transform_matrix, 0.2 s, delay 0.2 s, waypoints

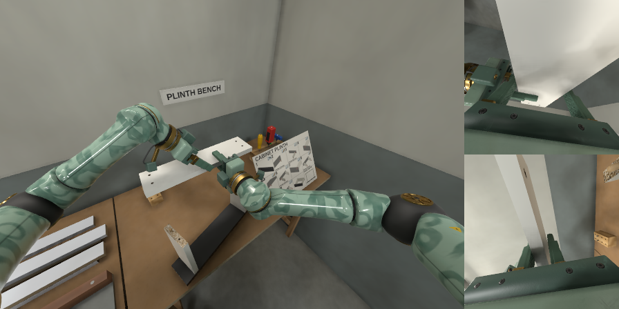R 511 134 363, 71 70 0, 0 1 -100, 24. L 487 177 373, 42 -45 -79, 73 69 -1, 90. Base. Head 9 38. Camera 116 14 695, 78 13 -61, 16 -99 0
right matrix: 0.703 -0.004 0.711 0.511 -0.711 0.007 0.703 0.134 -0.008 -1.000 0.002 0.363; gripper: 0.024
left matrix: -0.545 0.726 0.419 0.487 0.570 0.687 -0.451 0.177 -0.615 -0.007 -0.788 0.373; gripper: 0.090
base: 0.000 0.000 0.000
head: 0.165 0.658

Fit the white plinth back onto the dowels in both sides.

right matrix: 0.703 -0.004 0.711 0.511 -0.711 0.006 0.703 0.134 -0.007 -1.000 0.002 0.364; gripper: 0.000
left matrix: -0.544 0.726 0.420 0.487 0.569 0.687 -0.451 0.177 -0.616 -0.007 -0.788 0.373; gripper: 0.079
head: 0.168 0.658
